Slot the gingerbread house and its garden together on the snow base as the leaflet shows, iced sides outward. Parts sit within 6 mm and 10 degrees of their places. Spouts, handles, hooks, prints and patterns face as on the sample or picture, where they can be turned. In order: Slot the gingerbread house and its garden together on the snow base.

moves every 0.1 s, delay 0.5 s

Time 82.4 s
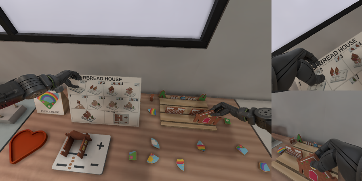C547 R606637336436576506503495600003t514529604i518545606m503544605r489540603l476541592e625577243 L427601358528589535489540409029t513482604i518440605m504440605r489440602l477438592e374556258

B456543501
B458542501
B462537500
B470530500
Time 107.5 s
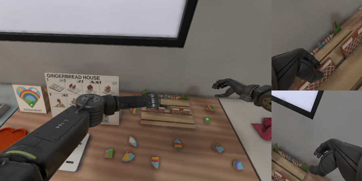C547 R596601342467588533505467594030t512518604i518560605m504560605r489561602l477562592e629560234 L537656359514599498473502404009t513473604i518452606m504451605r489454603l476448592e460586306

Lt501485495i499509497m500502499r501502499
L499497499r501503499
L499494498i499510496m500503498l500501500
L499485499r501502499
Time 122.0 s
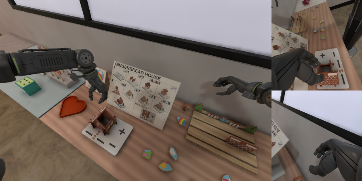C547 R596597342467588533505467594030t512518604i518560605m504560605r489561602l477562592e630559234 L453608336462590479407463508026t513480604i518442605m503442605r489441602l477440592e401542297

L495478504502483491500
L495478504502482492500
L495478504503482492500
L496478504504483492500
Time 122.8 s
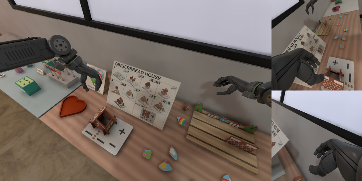C547 R596597342467588533505467594030t512518604i518560605m504560605r489561602l477562592e630559234 L451593340492596473407484468026t513480604i518442605m503442605r489441602l477440592e391540287

L496479503505484493500e491496484
L496480504505484494500e492496485
L496481504505485494500e492500486
L497483504505485494500
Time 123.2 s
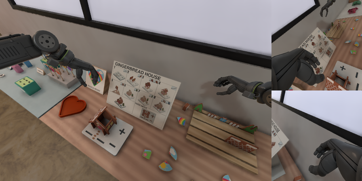C547 R596597342467588533505467594030t512518604i518560605m504560605r489561602l477562592e630559234 L450586342507597477414494449026t513480604i518442605m503442605r489441602l477440592e386540280

L497488503505488495500
L497493502504490496500
L498498501503494498500
hold
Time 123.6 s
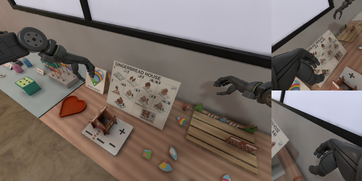C547 R596597342467588533505467594030t512518604i518560605m504560605r489561602l477562592e630559234 L450579344518597486426504433026t513480604i518442605m503442605r489441602l477440592e383540274

L500501499501498500500
hold
hold
L499499499
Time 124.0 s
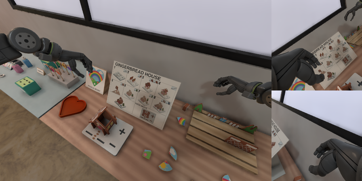C547 R596597342467589533505467594030t512518604i518560605m504560605r489561602l477562592e630559234 L449576346525597494437512423026t513480604i518442605m503442605r489441602l477440592e380541270

L499499499
B500500501
B499498508
B496495522
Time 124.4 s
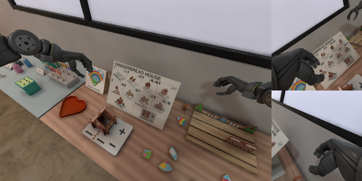C547 R596597342467589533505467594030t512518604i518560605m504560605r489561602l477562592e630559234 L449576346526597496439513422026t513480604i518442605m503442605r489441602l477440592e380541270

B494491539
B492488553
B491485564
B489484570
B489483572
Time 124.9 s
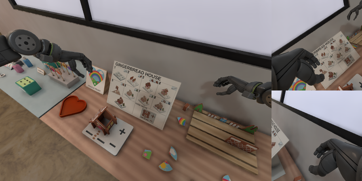C547 R596597342467589533505467594030t512518604i518560605m504560605r489561602l477562592e630559234 L449576346525597496439513422026t513480604i518442605m503442605r489441602l477440592e380541269

B489484570
B491485565
B492488555
B494491541
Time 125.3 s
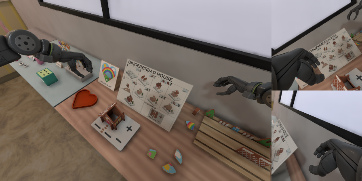C547 R596597342467589533505467594030t512518604i518560605m504560605r489561602l477562592e630559234 L449576346526597496439513422026t513480604i518442605m503442605r489441602l477440592e380541269

B496495525
hold
hold
hold
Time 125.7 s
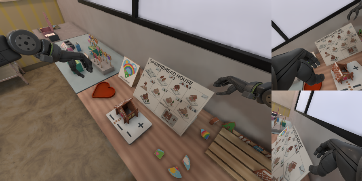C547 R596597342467588533505467594030t512518604i518560605m504560605r489561602l477562592e630559235 L449576346526597496439513422026t513480604i518442605m503442605r489441602l477440592e380541270

hold
hold
R500498497t500498500i500502500m500502500r500502500l500502499
R501497496t500497500i500503500m500503500r500503500l500504499
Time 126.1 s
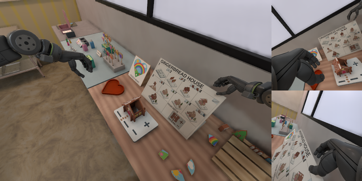C547 R596597343467589533505467594030t512518604i518560605m504560605r489561602l477562592e630559235 L449576346525597496439513422026t513480604i518442605m503442605r489441602l477440592e380541270

R503497493499501499500r500503500
R507499488499503499500l500502500
R512502480498505498500
R516506472497506497500
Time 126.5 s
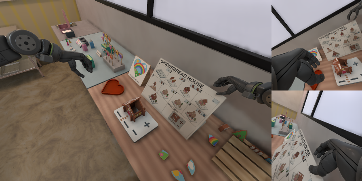C547 R596597342467589533505467594030t512518604i518560605m504560605r489561602l477562592e630559234 L449576346525597496439513422026t513480604i518442605m503442605r489441602l477440592e380541269

R520509465496508496500
R523512461495509496500
R524515459495509496500
R525518458495509496500
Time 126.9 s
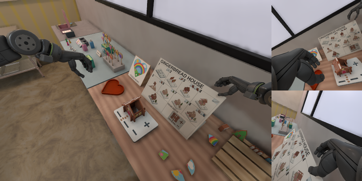C547 R597596341468589532506468594035t512515604i518563605m504563605r489564602l477566591e630558232 L449576346525597496439513422026t513480604i518442605m503442605r489441602l477440592e380541269

R525519458494510496500
R525519457494510496500
R525520456494510496500
R526521456494510496500
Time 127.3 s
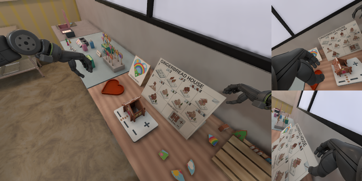C547 R604599330474591532513471595036t512515604i518563605m504563605r489564602l477566591e630551223 L449576346525597496439513422026t513480604i518442605m503442605r489441602l477440592e380541270

R526521456493511496500
R526521456493511496500
R526522456493511497500
R526522456493511497500
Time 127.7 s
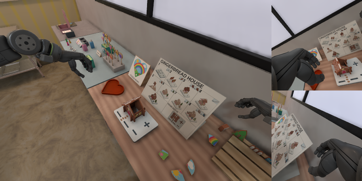C547 R613606316482594528523476594036t512515604i518563605m504563605r489564602l477566591e628544212 L449576346525597496439513422026t513480604i518442605m503442605r489441602l477440592e380541270

R526523457493510497500
R526522458493510497500
R526522458494510497500
R525522458494510497500
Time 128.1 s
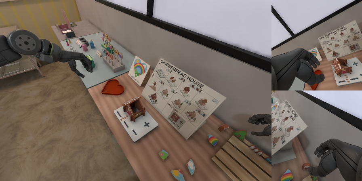C547 R622613301490597523534482592036t512515604i518563605m504563605r489564602l477566591e625540203 L449576346525597496439513422026t513480604i518442605m503442605r489441602l477440592e380541270

R525523458493510497500
R525523459493511497500
R525523460493511498500
R525523460493510498500
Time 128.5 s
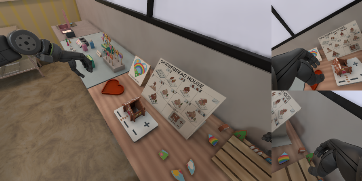C547 R632621286495599516544487589036t512515604i518563605m504563605r489564602l477566591e622539196 L449576346525597496439513422026t513480604i518442605m503442605r489441602l477440592e380541270

R524524461493510498500
R523524462493510498500
R522524465494509498500
R519524468494508499500
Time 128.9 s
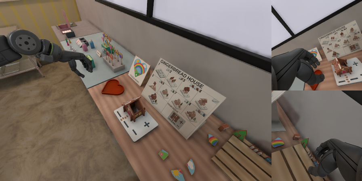C547 R641629272500600509554492583036t512515604i518563605m504563605r489564602l477566591e620540191 L449576346525597496439513422026t513480604i518442605m503442605r489441602l477440592e380541270

R514522476496507499500
R509519483497505499500e501513499
R505513491498503499500e500513498
R502509496e501509500
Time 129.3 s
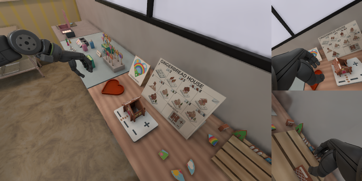C547 R649638259503600501564497577036t512515604i518563605m504563605r489564602l477566591e618543188 L449576347525597496439513422026t513480604i518442605m503442605r489441602l477440592e380541270

R500504499
hold
hold
hold
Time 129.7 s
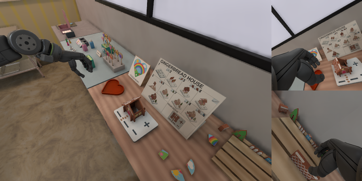C547 R655646250504600496571500571036t512515604i518563605m504563605r489564602l477566591e619547188 L449576347525597496439513422026t513480604i518442605m503442605r489441602l477440592e380541270

R499502500t500505500i500496500m500496500r500495500l500494500
R498505501
R497510503500501500500i500496500m500496500r500495500l500494500
R496515505t500504500i500496500m500496500r500495500l500495500
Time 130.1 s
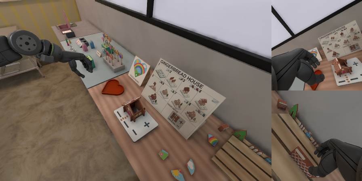C547 R655648249504600495571501570036t512515604i518563605m504563605r489564602l477566591e619549188 L449576347525597496439513422026t513480604i518442605m503442605r489441602l477440592e380541270

R495518506i500496500m500496500r500495500l500495500
R495518505t500503500i500496500m500496500r500495500l500495500
R496514504t500503500i500496500m500496500r500495500l500495500
R497510502t500504500i500496500m500496500r500495500l500495500
Ri500496500m500496500r500495500l500495500
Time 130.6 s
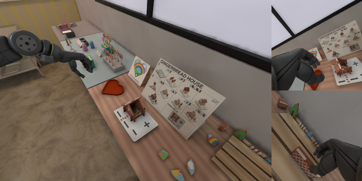C547 R655650250504600494572501570027t512519604i518559605m504559605r489559602l477560592e619551188 L449576347525597496439513422026t513480604i518442605m503442605r489441602l477440592e380541270

Rt500504500i500496500m500496500r500495500l500495500
Rt500504500i500496500m499496500r500495500l500495500
Rt500504500i500495500m499496500r500495500l500495500
Rt500504500i500495500m500495500r500496500
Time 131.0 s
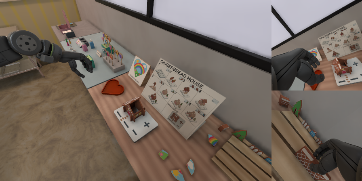C547 R654656252504600494572501569019t512523604i518554605m504554605r489553602l477554592e620556190 L449576347525597496439513422026t513480604i518442605m503442605r489441602l477440592e380541270

Rt500501500i500499500m500495500
Rt500499500i500501500m500495500
Rt501506499i499496499m500500499r500497500l500498500
Rt501512496i499493498m500500499
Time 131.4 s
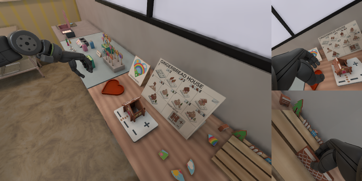C547 R653658252504600494572501569009t512527604i518549605m504549605r489546602l477547592e621557191 L449576347525597496439513422026t513480604i518442605m503442605r489441602l477440592e380541270

Rt501516494i499492497m501499498r500499500
R499498499t501515495r501497499
R499496499i500491497m500497499r501496498
R499492499
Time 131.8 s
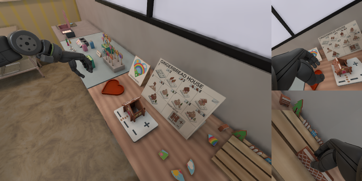C547 R653657252504600494572501569006t512528605i518548606m503544606r489543602l477544592e621557191 L449576347525597496439513422026t513480604i518442605m503442605r489441602l477440592e380541270

R500488499
R500484499
R499482499
R499484499
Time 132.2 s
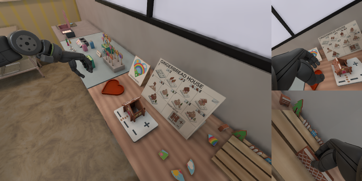C547 R653657252504600494572501569003t513530604i517547606m504545605r489542603l477542592e621557191 L449576347525597496439513422026t513480604i518442605m503442605r489441602l477440592e380541270

R499488499
R500493499
hold
hold
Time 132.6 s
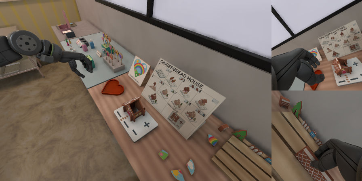C547 R653654252504600494572501569003t513530604i518546606m503545605r489541603l477542592e620555190 L449576347525597496439513422026t513480604i518442605m503442605r489441602l477440592e380541270

hold
R498498500
R497496501500499500500
R492494504499498501500
